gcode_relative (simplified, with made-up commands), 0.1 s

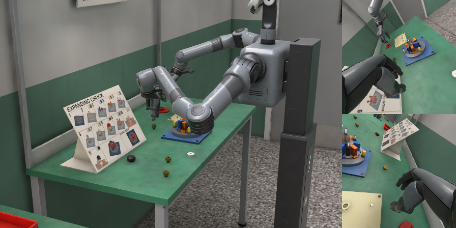R 649 -229 120, 0 4 -100, 42 91 4, 47, tips 17 15 124, 26 79 124, 6 78 124, -13 41 67. L 482 222 173, 0 0 -100, -34 94 0, 26, tips 16 -25 124, 25 -68 125, 6 -68 125, -13 -40 67. Base. Camera -498 1934 813, 44 -84 -31, -89 -46 0

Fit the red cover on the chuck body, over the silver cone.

T1 G91 G1 X12.3 Y-12.2 Z-3.1 A-0.5 B0.1 C-7.0 S47.2
T2 G91 G1 X0.0 Y0.0 Z0.0 A0.0 B0.0 C0.0 S26.0
